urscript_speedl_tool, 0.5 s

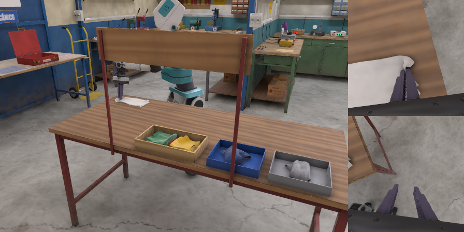R -502 628 2329, -15 98 -16, -55 6 84, 44. L -425 707 2036, -7 98 -20, -85 5 52, 4. Base. Camera 1523, 0 39 92, 100 0 0

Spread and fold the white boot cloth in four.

speedl(in_tool([0.000, 0.000, 0.000, 0.00, 0.00, 0.00]), a=5) # right
rq_move(168) # right
speedl(in_tool([0.005, -0.008, -0.025, -0.05, 0.00, -0.01]), a=5) # left
rq_move(255) # left
set_base([0.000, 0.000, 0.000])
